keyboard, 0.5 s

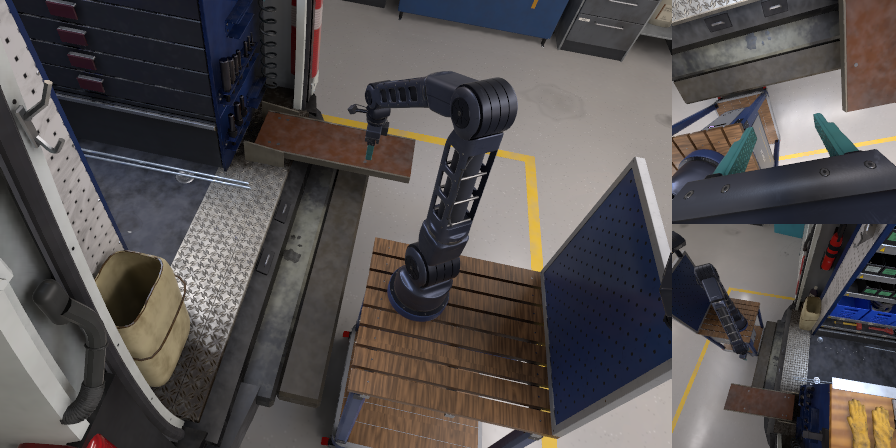R 219 1155 1204, 0 100 0, 19 0 98, 80. Camera 2241, 7 80 60, 100 -9 0

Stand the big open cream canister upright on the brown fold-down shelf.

> a89 r7 s83 k1 q12
